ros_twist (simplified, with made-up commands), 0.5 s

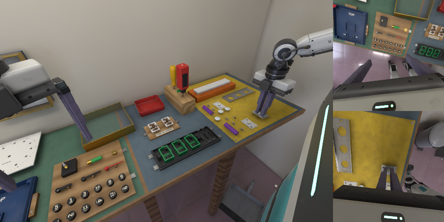R 244 -509 28, 0 0 -100, -93 37 0, 12. L 478 156 243, 0 0 -100, 0 -100 0, 128. Base. Camera 179 126 474, 56 -55 -62, -74 -66 -9

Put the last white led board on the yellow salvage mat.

right_twist: {linear: {x: 0.000, y: -0.001, z: -0.015}, angular: {x: 0.00, y: 0.00, z: 0.00}}
right_gripper: {position: 0.028}
left_twist: {linear: {x: 0.000, y: 0.000, z: 0.000}, angular: {x: 0.00, y: 0.00, z: 0.00}}
left_gripper: {position: 0.128}
cmd_vel: {linear: {x: 0.000, y: 0.000}, angular: {z: 0.000}}
